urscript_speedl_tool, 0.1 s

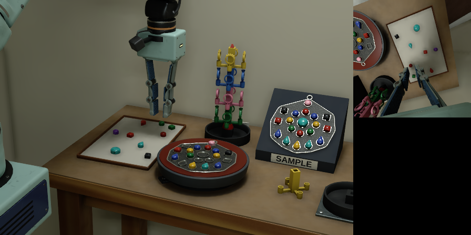R -29 497 1275, 0 100 -1, -91 0 41, 21. Base. Camera 575, 1 38 93, 100 -2 0

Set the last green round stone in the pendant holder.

speedl(in_tool([-0.133, 0.066, 0.084, 0.00, 0.00, 0.00]), a=5)
rq_move(216)
set_base([0.000, 0.000, 0.00])
